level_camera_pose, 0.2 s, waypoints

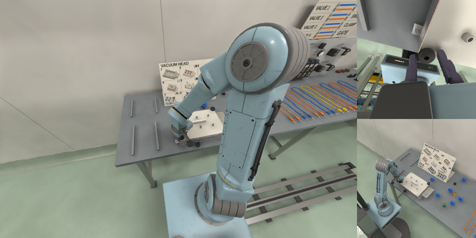R 5 545 343, 0 100 0, 74 0 67, 39. Base. Camera 625, 0 75 66, 100 0 0
R501636336500600500574500567039 B500500500

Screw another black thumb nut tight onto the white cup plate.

R503636335500600500536500593039
